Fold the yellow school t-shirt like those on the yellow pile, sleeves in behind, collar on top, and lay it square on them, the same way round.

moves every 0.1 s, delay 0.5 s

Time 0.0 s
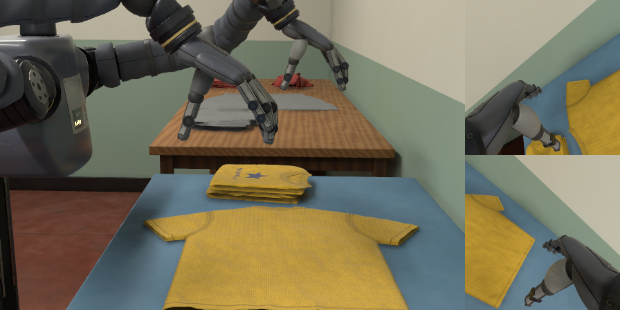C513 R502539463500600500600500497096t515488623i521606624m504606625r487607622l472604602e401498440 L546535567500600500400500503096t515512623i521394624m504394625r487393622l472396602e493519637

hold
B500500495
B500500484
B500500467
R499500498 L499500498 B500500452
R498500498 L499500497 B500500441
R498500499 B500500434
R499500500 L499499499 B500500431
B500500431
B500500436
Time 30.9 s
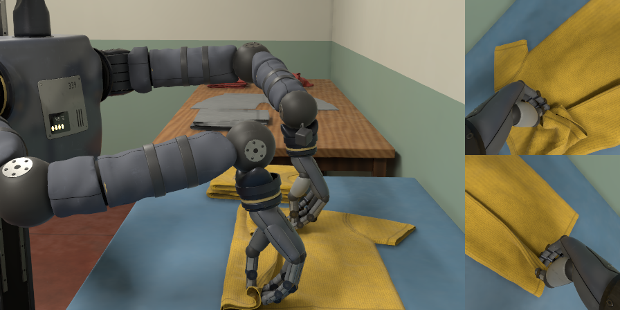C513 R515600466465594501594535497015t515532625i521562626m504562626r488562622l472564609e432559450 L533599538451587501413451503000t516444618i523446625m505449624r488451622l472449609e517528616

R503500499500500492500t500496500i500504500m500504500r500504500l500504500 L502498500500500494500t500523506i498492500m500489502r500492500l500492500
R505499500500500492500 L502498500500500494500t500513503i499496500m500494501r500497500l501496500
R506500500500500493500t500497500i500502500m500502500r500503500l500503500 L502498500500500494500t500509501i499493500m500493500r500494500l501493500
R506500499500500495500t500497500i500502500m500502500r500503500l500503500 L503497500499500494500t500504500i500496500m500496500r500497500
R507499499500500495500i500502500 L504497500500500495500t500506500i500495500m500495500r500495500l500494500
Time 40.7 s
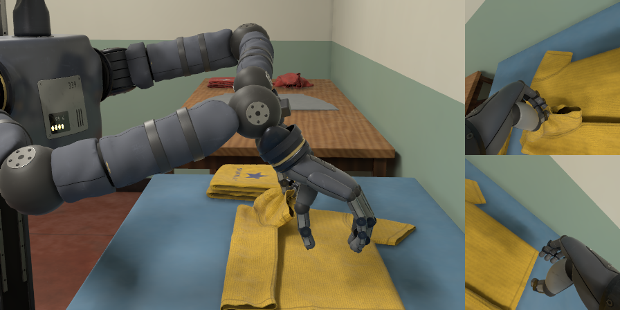C513 R540578461505600500600495497048t515515624i521578626m504578626r487579622l472580609e437554452 L534585546483598492410481460000t516458622i520444625m504444624r487449622l472447609e515519620

L507510505497494505500t500493498
L506511504497495505500t500495498i500507498m501503499
L505512504496495505500t500496499i500506498m501502499
L505511504496495504500t500497499i500505498
L504511503497496503500t500498500i500504499
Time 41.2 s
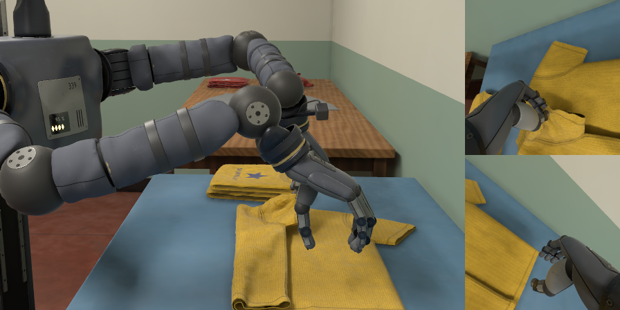C513 R540578461505600500600495497048t515515624i521578626m504578626r487579622l472580609e437554452 L540591550471594481421466449000t516458623i520444625m504445625r487449622l472447609e515523624

L503509502498497502500t499499500m500501500
L501507501499498502500
Lt499499500r500501500l500501500
Lt499500500i499502499
hold
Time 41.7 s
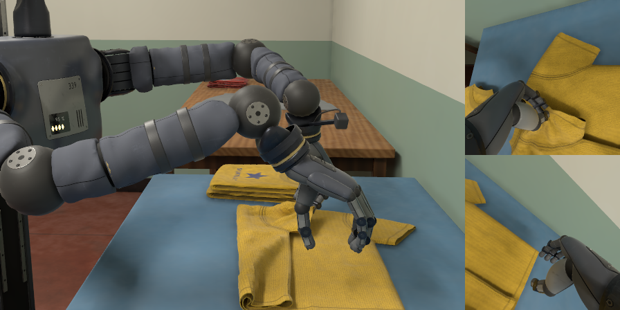C513 R540578461505600500600495497048t515515624i521578626m504578626r487579622l472580609e437554452 L543596552466590472430456444000t516459623i521444625m504445625r487450622l472448609e516528626

L500500500
Rt500501500m500499499r500499500l501500500 Lt501500500i500501500
R496503501e496499496
R492507503500500501500t500502500i500498500m500499500r500498500l500498500
R489510505500500502500t500505500i500497500m500499500
R487513506500500502500t500502500r500498500
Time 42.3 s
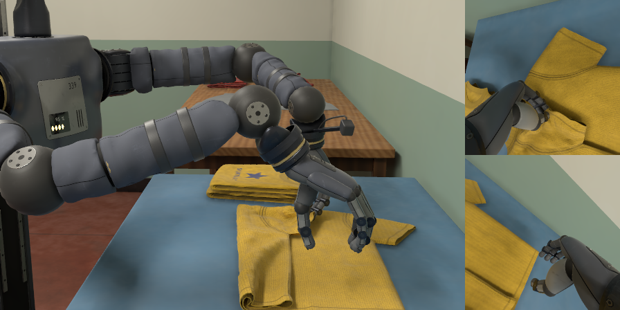C513 R540578461505600500600495497048t515515624i521578626m504578626r487579622l472580609e437554452 L544599552464588470433453443000t515460624i521445625m504446625r487451622l472449609e516529626

R486514506500500502500t500504500i500497500m500498500l500498500 Lt500501500
R485514506500500502500t500501500r500498500
R485515506500500502500t500503500i500497500r500498500l500498500
R485515506500500502500t500501500i500499500m500498500r500498500l500498500
R487515506500500502500t500504500i500497500r500498500
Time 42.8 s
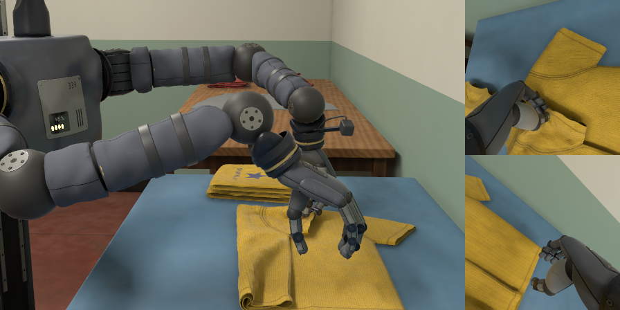C513 R536583463503600500600497497042t515519624i521575626m504576625r487577622l472579609e434556450 L544599552464588470432453443000t515461624i521446625m504446625r487451622l472449609e516529626

R489514504500500502500t500501500i500500499m500498500l500498500
R491513503
R493511502t500499500i500501500
R495510502t500499500
R497508501
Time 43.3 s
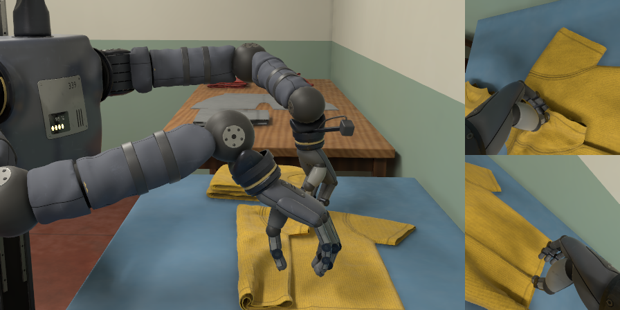C513 R527592466500600500600500497035t515522624i521572626m504573625r487574622l472576609e428561448 L544599552464588470432453443001t515462624i521446625m504446625r487451622l472449609e516529626

R498508500
R499508500
R499507500
R499506500
R499505500
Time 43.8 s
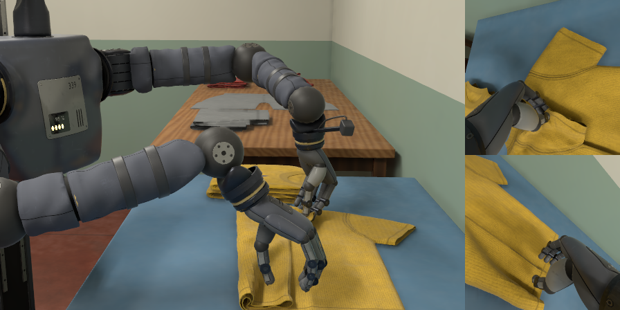C513 R524597467499600500600501497036t515522624i521572625m504573625r488573622l472575609e425564447 L544599552464588470432453443001t515462624i521446625m504446625r487451622l472449609e516529626

R499504500t500502500i500497500m500498500r500497500l500498500
R499502500500500501500t500504500i500498500m500499500
R499500500500500503500t500502500i500498500m500498500
R499499501500500503500t500502500i500498500r500494500l501494500
R499499500500500503500t500507498i500495499m500497499
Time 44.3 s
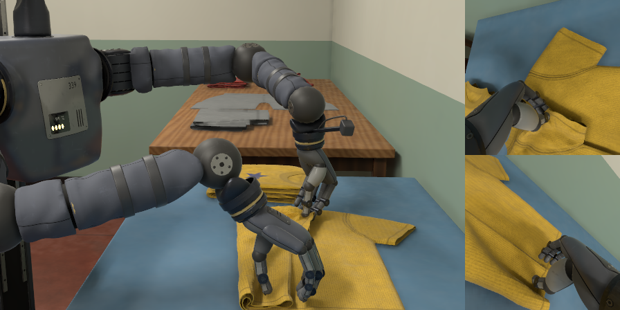C513 R524600467499600500600501497036t515522624i521572625m504573625r488573622l472575609e424566447 L544599552464588470432453443001t515462624i521446625m504446625r487451622l472449609e516529626

R498499500500500503500t500504500i500495500m500495500
R498499500500500503500t500503500i500495500r500496500l500496500
R499500500500500503500t500501501m500496501
R499500500500500503500t500503500i500495500m500495500r500496500l500496500
R499500500500500504500t500504500m500495500l500497500
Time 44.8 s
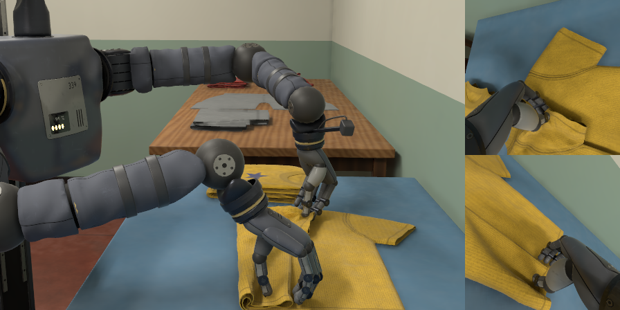C513 R523601467495600500600505497028t515526624i521568625m504570625r488566622l473569609e425565448 L544599552464588470432453443001t515462624i521446625m504446625r487451622l472449609e516529626

R499499500501500506500t500504500i500495500m500494500r500496500l500495500
R499499500501500507500t500504500i500495500m500495500r500496500l500496500
R499500500500500506500t500504500m500495500l500497500
R499501500500500504500t500504500m500497500
R499500500t500505499i500497499m500498499r500494500l500494500
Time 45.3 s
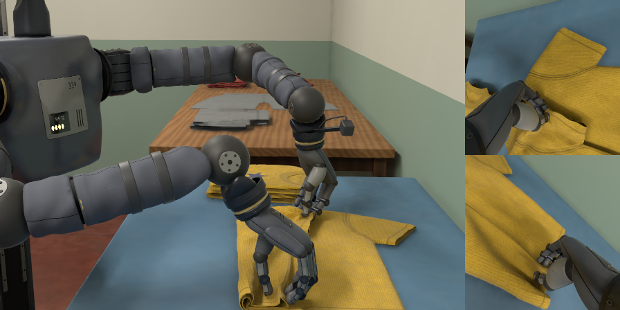C513 R522601467488599500599512497016t515531624i521561625m504562625r488561622l473563609e427564449 L544599552464588470432453443001t515462624i521446625m504446625r487451622l472449609e516529626

Rt501512496i499493497m500496498r500493500l500493500
Rt501514495i499491497m500495498
hold
hold
Rt501510497i500494498m501498499r500499500l500499500
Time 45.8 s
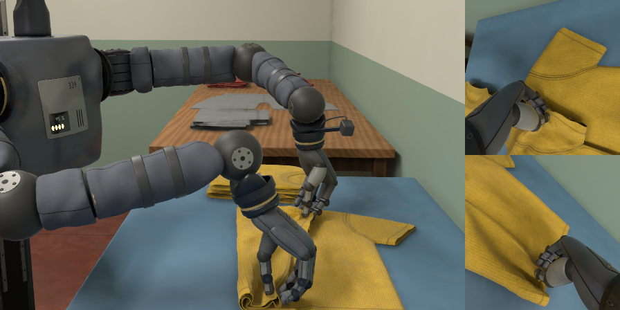C513 R521601467479598501598521497004t515537624i521556625m504556625r487556622l472558609e430562450 L544599552464588470432453443001t515462624i521446625m504446625r487451622l472449609e516529626

Rt501508497
R499497500t501507498i500495499m500499500l500501500 L499496500
R498493500t499499501i500501500m500501501r500506500l500505500 L497492499501501499500
R497488500m500502501 L494487498501501498500
R496485499i500502500l500505500 L492485497502501498500
R495485499 L492484497502502497500e499487498
R494486500 L491484497502502497500
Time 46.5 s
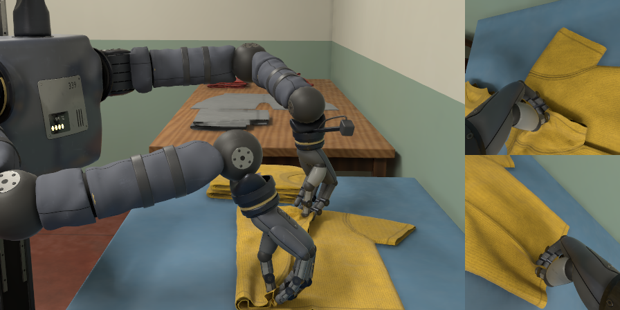C513 R521600467480598501598520497000t516539624i521554625m504554625r488550622l472552609e430562450 L544598552464588470432453443001t515462624i521446625m504446625r487451622l472449609e516529626

R493487500m500499500e496492494 L490485498503502497500
R492487499500500499500 L490485498503502497500
R491487499500500497500 L490485498503502496500
R489488499500500496500 L488486498503503496500
R488489499500500496500 L487487498504503496500
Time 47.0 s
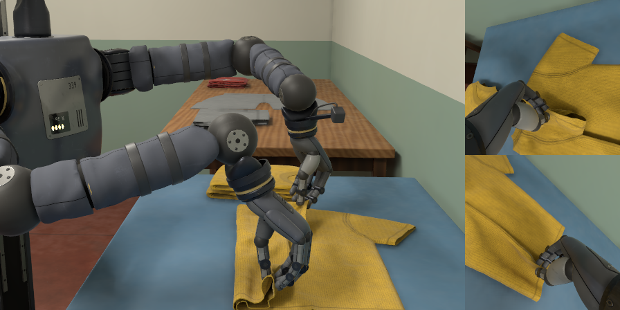C513 R519593467480598501598520497003t515538625i521556625m504556626r488556622l472558609e429559448 L540591551468591474429459443001t515462624i521446625m504446625r487451622l472449609e515524626

R487490499500500495500 L487487498504502496500
R487492500500500495500 L487488499503502496500
R488494500500500496500 L487489499503502496500
R488498500500500497500 L486491499503502496500t500501500i500498500m500498500r500498500l500499500
R488501499500500497500 L485491499502502496500r500494500l500494500
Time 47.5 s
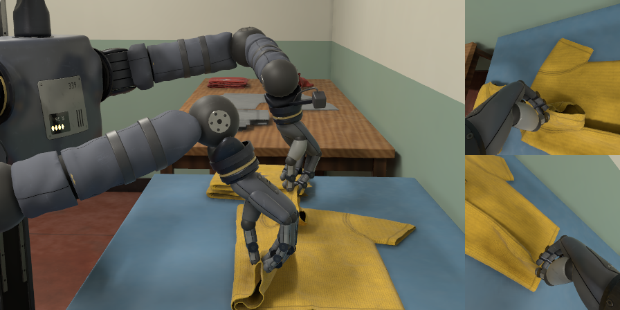C513 R514587467485599501599515497003t515538625i521556625m504555626r488556622l472558609e423557444 L534583550474595481423467445001t515462624i521446625m504446625r487451622l472449609e515519624

R488503499500500497500 L484491499502503497500
R487504500500500497500 L482491500503503497500r500495500l500495500
R487506501500500497500 L482492500502502497500
R488507500500500497500 L482493499502502497500
R489507500500500498500 L483494499502502497500l500499500e498490493
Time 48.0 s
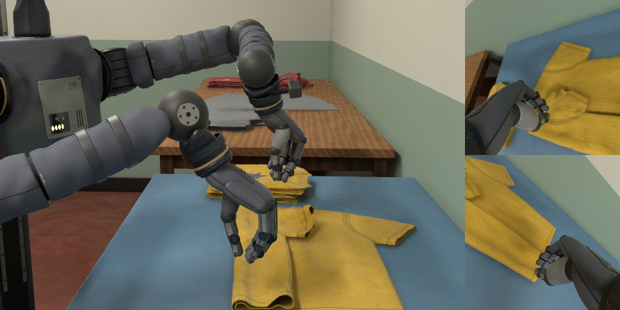C513 R507584466494600500600506497003t515538625i521556625m504555626r488556622l472558609e415559440 L526577550481597487419477446003t515463624i521445625m504444625r488447622l472445609e514514622

R490507500500500498500 L485494499502502498500
R492506500 L489496500501502499500
R495506500 L493497500501501499500
R499504501 L499500500500500500500
R502504500500500501500 L505503500499499501500
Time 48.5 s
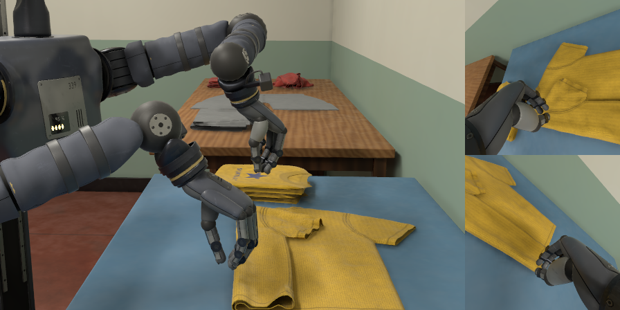C513 R501588467498600500600502497003t515538625i521556625m504555626r488556622l472558609e406561438 L518573550487599491416484449004t515463624i521444625m504444625r487444622l472442609e513510620

R506503500500500503500 L512506501498499503500
R509502500500500505500 L517509501497498505500
R511502500500500507500 L521513501497497506500
R512502500500500507500 L523515500496497506500
R512503500500500507500 L522515500496497506500
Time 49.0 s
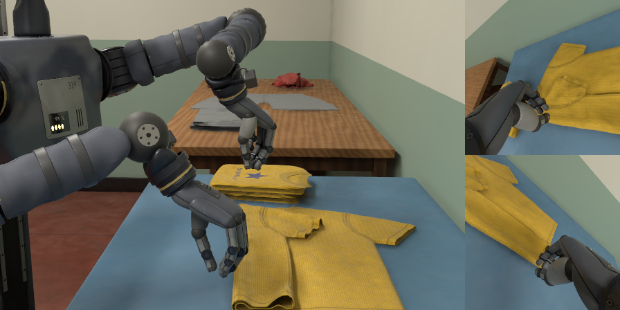C513 R499590466499600500600501497003t515538625i521556625m504555626r488556622l472558609e403562437 L515573550487599492415485450004t515463624i521444625m504444625r487444622l472441609e513509619

R511503500500500507500 L520515501496497505500
R510504500500500507500 L518516501496498505500
R510506500500500508500 L517518500496498505500
R510508500500500508500 L516520500496497505500
R510509500500500508500 L515523501496497505500e501511503
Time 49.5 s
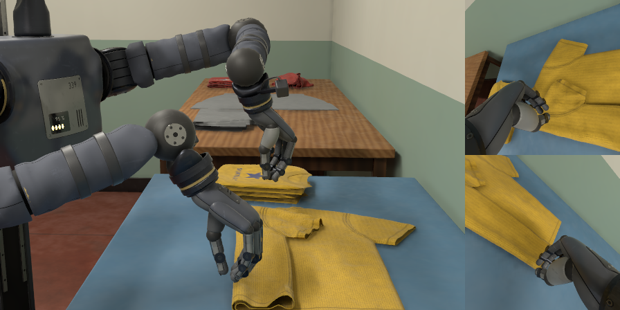C513 R504592466487599500599513497003t515538625i521556625m504555626r488556622l472558609e413561440 L526579550477596485420473447004t515463624i521444625m504444625r487444622l472441609e514516623

R510510500500500508500 L514523501496497505500
R510510500500500507500 L513522500496497505500
R507509500500500506500 L510519500496498504500
R505507500500500505500 L507515501497499503500
R503504500 L504508501499499501500
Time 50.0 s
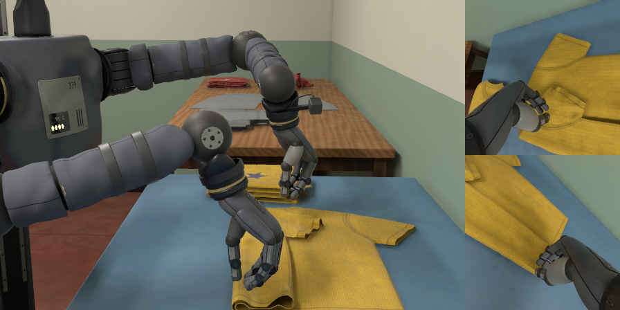C513 R509595466472596501596528497003t515538625i521556625m504555626r488556622l472558609e424560445 L535590549468592477426461446004t515463624i521444625m504444625r487444622l472441609e515523625

hold
hold
hold
hold
R501495500500500499500t500499500i500501500m500502500r500502500l500501500 L501495500500500499500t500501500i500499500m500498500r500499500l500499500
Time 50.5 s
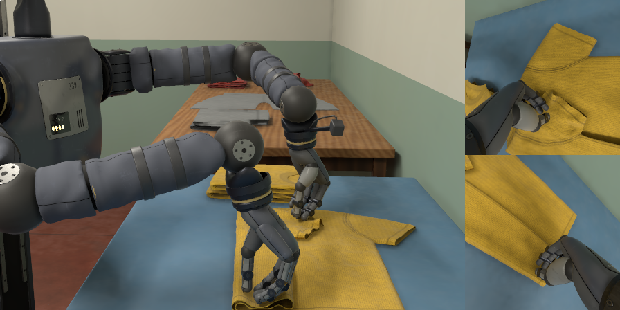C513 R513600466463593501593537497003t515538625i521556625m504555626r488556622l472558609e431559449 L540599549463588471431453445004t515463624i521444625m504444625r487444622l472441609e516529625

R503489500500500498500t500496500i500504500m500504500r500504500l500504500 L502489500501501498500t500504500i500496500m500496500r500496500l500496500
R504484501500500497500m500504500 L503485500503502497500
R505483502500500496500m500503500r500503500 L504483501503502496500t500505500i500495500m500496500r500495500l500495500
R507484501500500495500t501496500i500503500m500504500r500504500l500504500 L506484501503501496500m500497500
R508486501500500495500i500503500 L507486502504501496500t500504500i500496500m500496500r500496500l500496500
R510490502500500495500t500495500i500505500m500505500r500504500l500505500 L509488502504502495500i500497500m500496500r500497500l500497500
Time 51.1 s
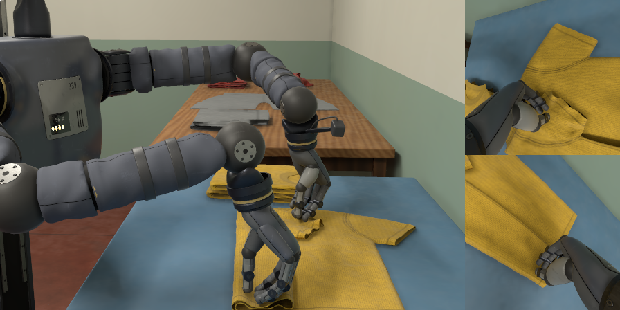C513 R513598466464593501593536497004t515538625i521556625m504556626r488557622l472559609e431558449 L540597549464589471430454445005t515463624i521444625m504443625r487443622l472441609e516528625

R512492502500500495500i500503500m500503500 L510490503504502495500t500504500i500496500m500496500r500496500l500496500
R514493503500500495500t500495500i500505500m500505500r500505500l500504500e505494502 L513491503504501495500t500504500i500496500m500496500r500496500l500496500
R516493504500500494500i500503500m500503500 L515491504504501494500t500505500i500495500m500496500r500496500l500496500
R519493504500500493500t500495500i500505500m500505500r500505500l500505500 L517492505504501494500t500504500i500496500m500496500r500496500l500496500e499491496
R520494505499500493500t500497500i500503500m500503500l500503500 L519493506504501494500t500504500i500496500m500496500r500496500l500496500
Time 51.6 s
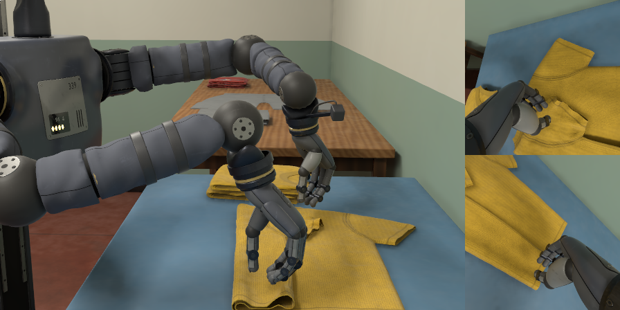C513 R518590467472596501596528497017t515531625i521563625m504563625r487563622l472566609e432556449 L544589550471593479425464445018t515470624i521437625m504436625r487436622l472434609e515523623

R520494505499500494500t500495500i500505500m500505500r500505500l501505500 L520492506504501493500t500504500i500496500m500496500r500496500l500496500
R521495505500500494500t500497500i500503500m500503500r500503500 L520493506505501494500t500505500i500496500m500496500r500496500l500496500
R521495505500500493500t500495500i500505500m500505500r500505500l500505500 L520494506505501494500i500496500m500496500r500496500l500496500
R519496505500500494500i500503500m500503500r500503500l500503500 L519495506504501494500t500504500i500496500m500496500r500496500l500496500
R517496504500500495500t500496500i500504500m500504500r500504499l500504500 L517495505503501494500
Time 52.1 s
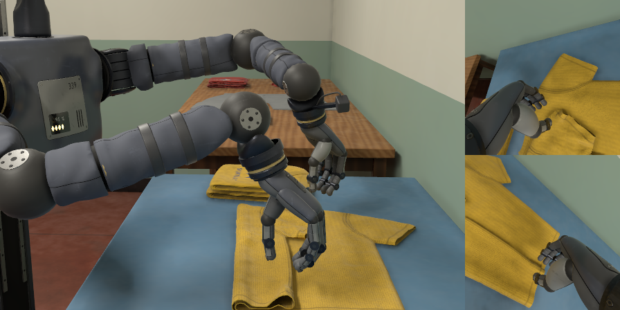C513 R526587469482598501598518497028t515525625i521568625m504569625r487569622l472571609e436554452 L552585553480597486421475444029t515475624i521431625m504431625r487430622l472428609e515519621

R515497504500500495500t500497500 L515496505503501495500t501503500i500497500m500497500r500497500l500497500
R512498503500500496500t500497500i500502500m500502500r500502500l500502500 L512498504502501497500
R509499502500500497500l500501500 L509499503502500497500i500499500
R505499501i500501500 L504499501501500498500
L501499500
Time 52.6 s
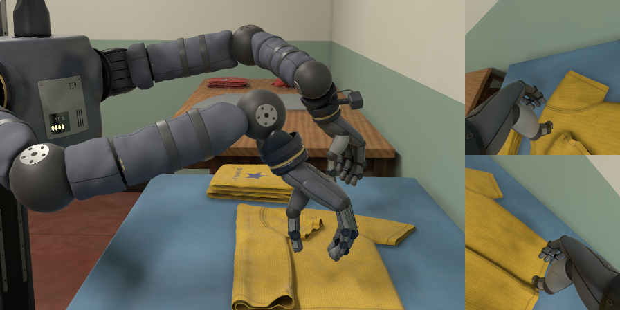C513 R538584471493600500600507497040t515520624i521574625m504575626r487575622l472577609e441553456 L563582556491599494417489445041t514481624i521425625m504425625r487424622l472422609e515518619

R500500500
hold
B501500500
B510500500
B524500500
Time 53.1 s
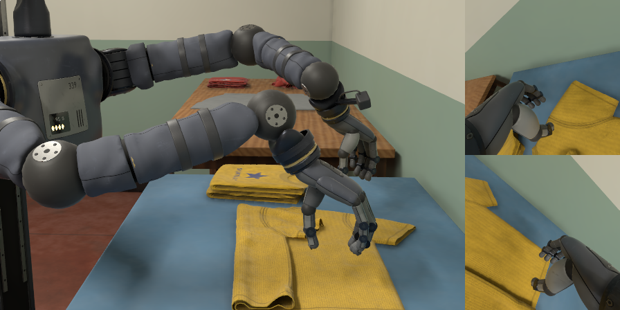C513 R543583472498600500600502497045t515517624i521577625m504577626r487578622l473579609e443553458 L568581558496600497416495445046t515483624i521423625m504422625r487422622l472420609e515518618

B538500501
B544500501
B540500501
B528500500
hold
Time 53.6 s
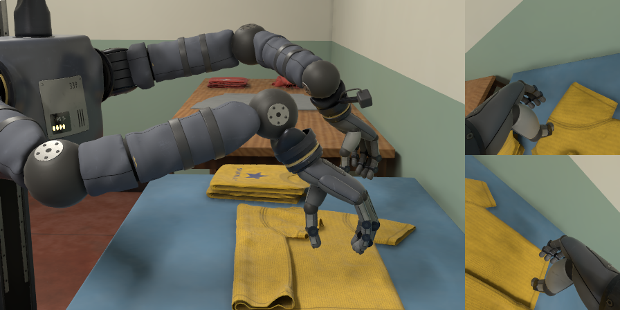C513 R548582470499600500600501497046t515516624i521577625m504577626r487578622l473579609e447553456 L573580555496600497416495445046t515483624i521423625m504422625r487422622l472420609e519518616

hold
hold
hold
hold
hold
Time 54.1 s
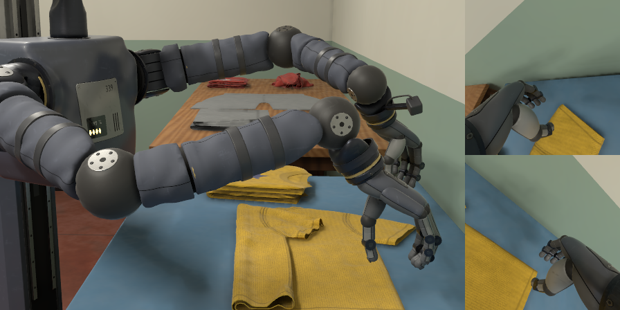C513 R564585462497600501600503497046t515516624i521577625m504577626r487578622l473579609e463553448 L589582547495600498417494445046t515483624i521423625m504422625r487422622l472420609e535518609

hold
hold
hold
hold
R502505499 L501506500500499500500
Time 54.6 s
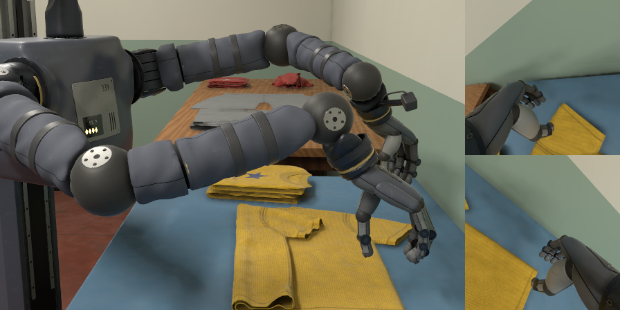C513 R563584463498600501600502497046t515516624i521577625m504577626r487578622l473579609e462553449 L588581548495600497417495445046t515483624i521423625m504422625r487422622l472420609e534518609

R501509499 L501510501500498500500t500499500r500501500l501501500
R501511500 L500514502500498500500t500500501m500501500
R502513499500500501500t500501500i500499500 L500516502501497499500m500499500
R503515499 L501518502501497499500i500501500m500501500
R503515500 L501518502500497500500
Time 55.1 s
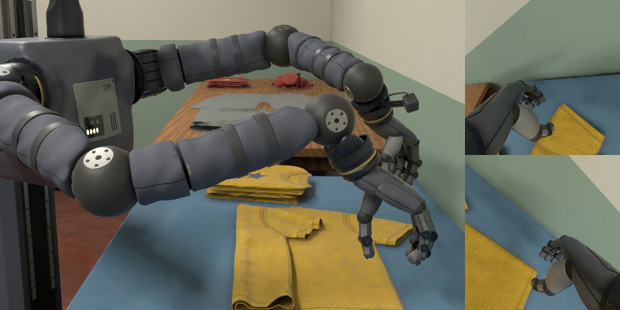C513 R562585463498600500600502497046t515516624i521577625m504577626r487578622l473579609e462554449 L587582548496600497417495444046t515483624i521423625m504422625r487422622l472420609e534518608

R502515499 L500519502500497500500
R501514499r500499500l500499500 L500517502t500499499m500499500
R501513499 L500515501501498499500m500501500
R501511500 L501512501
R500510500 L500511500m500501500e500502497
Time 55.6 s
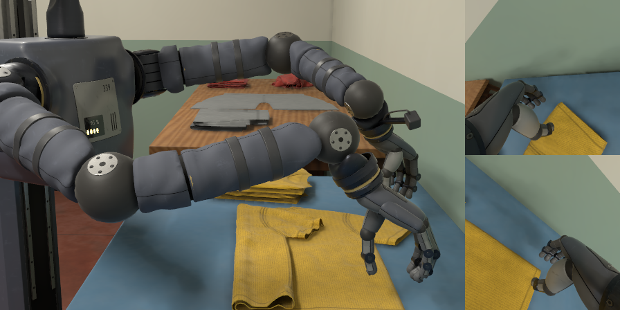C513 R564592462497600501600503497044t515517624i521576625m504577626r487578622l473579609e463556451 L588591550497600498420496440045t515483625i521423625m504423625r487423622l473421609e535523607

R500508500 L500509500
R500508500 L500507500
R500507500 L500508500
R500507501 L500507500
R500506501 L499506500
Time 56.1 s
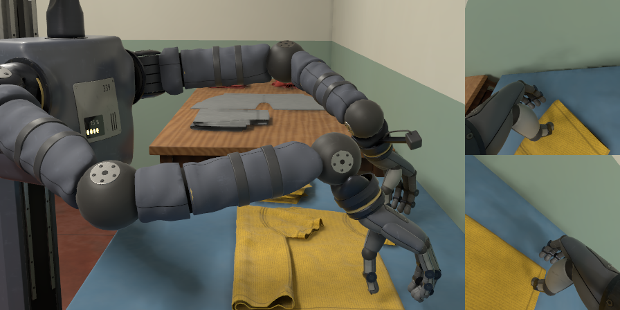C513 R564598462497600500600503497044t515517624i521576625m504577626r487577622l472579609e463559452 L588598550498600498422497438044t515482624i521423625m504424625r487423622l473421609e535527605

R499505500 L499504500
R499503500m500499500r500497500l500497500 L500503500t500498500i500503500m500502500r500503500l500503500
R499502500500501501500t501506500i500498500m500498500r500494500l500495500 L500502500499500501500t500496500i500502500m500501500r500506500l500506500
R499502499500501502500t501511498i500495499m500497499l500495500 L499501499t500491499i500505500m500502500
R499502499500500502500t501516497i500492499m500495499 L498502499499500502500t501486498i500507499m500503500r500504500l500504500
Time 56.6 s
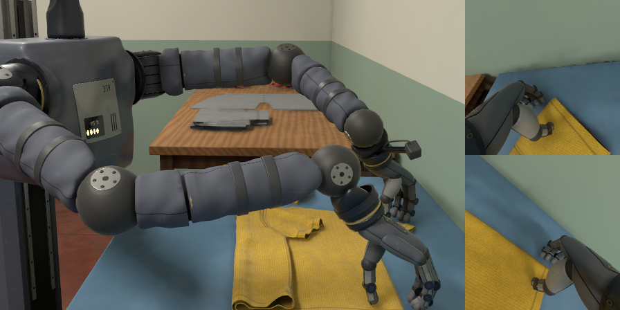C513 R564602462497600500600503497044t515517624i521576625m504577626r487577622l472579609e462561452 L588603550498600498421497438044t515482624i521423625m504424625r487423622l473421609e536529605

R498502500500500502500t501511497m500495499r500497500l500497500 Li500507499r500503500l500503500
R498501500500500502500t501510497i500493499m500495499l500497500 L498502499499500502500t501489498i500508499m500505499r500503500l500503500
R498501500500500502500t501508498i500493499m500495499r500496500l500496500 Lt500491498i500507499m500506499r500504500l500504500
R499501500500500503500m500496500 L499501499498500502500t500493498i500506499r500504500l500504500
R499500500500500503500t500504500i500496500m500497500r500497500l500497500 L499501499498500503500t500494499i500505500m500504500r500504500l500504500
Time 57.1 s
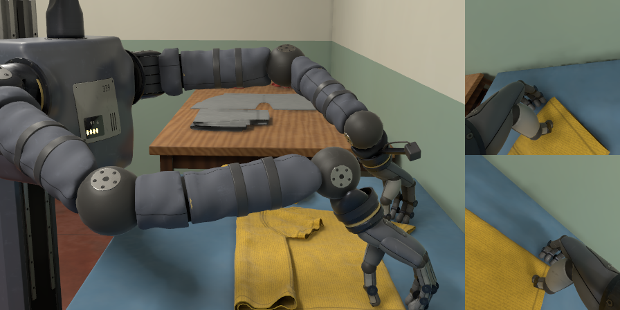C513 R564603462496600500600504497031t516527623i521572625m504574625r487571622l472573609e463561453 L588603550497600497421496438032t516474623i521427625m504426625r487429622l473427609e536529605

R498500500500500503500t500503500i500497500m500497500r500497500l500497500 L499500499498500503500i500504500m500504500r500504500l500504500
R498501500500500503500t500504500i500497500m500497500r500497500l500496500 L498500499498500502500t500496500i500504500m500504500r500503500
R499501500500500503500i500497499m500497500r500497500 L499501499498500502500t500496499i500504499m500504500r500504500l500504500
R499501500500500503500t500504499i500496499m500497500r500497500l500497500 L499501499498500503500t500496499i500504499m500503500r500504500l500504500
R499501500500500505500m500497500r500497500l500497500 L500500500497500504500t500496499m500503500l500504500
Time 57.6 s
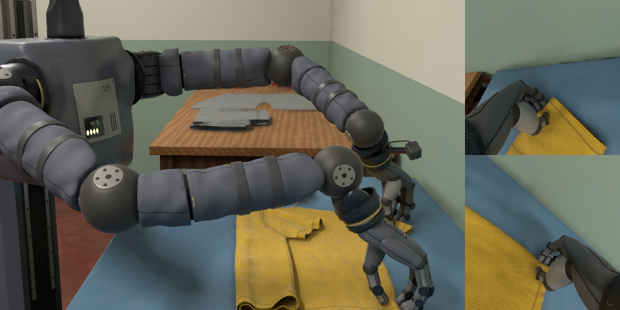C513 R563603462492600501600508497011t517539620i521563624m504567624r487566622l472569609e464560453 L587603549493600495422492438010t516461620i521438624m504433624r487434622l473432609e536529606

R499500500500500506500t500503499i500497500r500497500 L500500500496500504500i500503500r500503500
R500500500500500507500m500498500l500498500 L500501500496500505500t500496499m500502500l500502500
R500501500500500506500t500503499i500497500r500498500l500498500 L499501499496500505500i500504499m500502500r500502500
R500501500500500504500t500504499m500498500r500498500 L499501499498500503500t500495499i500505499m500502500r500502500l500502500
Ri499497499l501498500 Lm500502500
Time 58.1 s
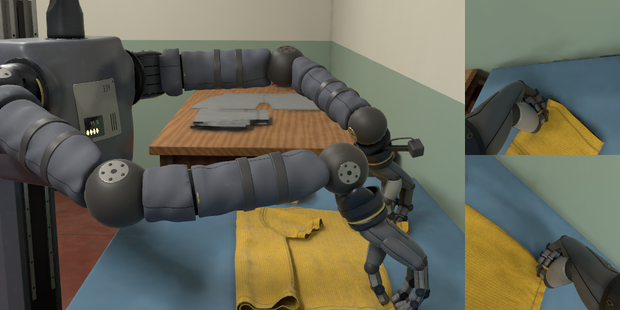C513 R562603462485599501599515497002t517543620i521559623m504562623r487562622l472564609e466558455 L586603549488599491422485439001t517457620i521442623m504439624r487440622l472438609e536530607

Rt500505499i499496499m500498500 Lt500494498m500502500r500502500l500502500
Rr500498500l500498500 Lt500493498i499506499m500502500l500502500
Rt500505498m500498500 Li499506498m500502499r500502500
Rt500506498i500495499 Li499507498m500502499l500502500
Rm500498500l500499500 Lt500492497m500502500r500502500
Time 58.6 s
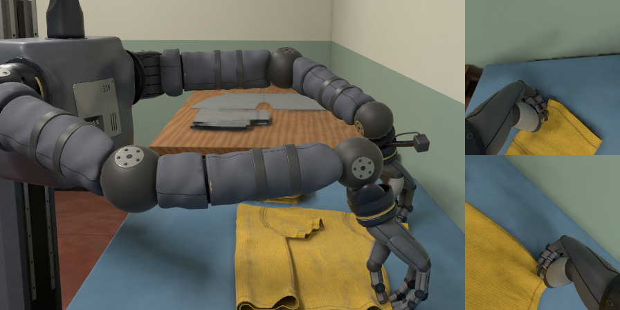C513 R561603462477597501597523497000t517543621i521558624m504559624r487558622l472560609e470555459 L586603548482597486424477440000t517456621i521442624m504442624r487443622l472441609e536531608

Rr500499500 Lm500502500
Ri500494498m500498499 Li500508498l500501500
Rt500507497r500499500l500499500 Lt501491497
Rm500498499 Lr500501500
Li500508497m500502499l500501500
Lt501490496r500502500
Li499509497
Lm500502500
R500501499 L501499500500501501500
R501499499 L501495500l500501500
R502497500 L501490500m500502499
R502495500500500499500 L500486500500501500500t501489496
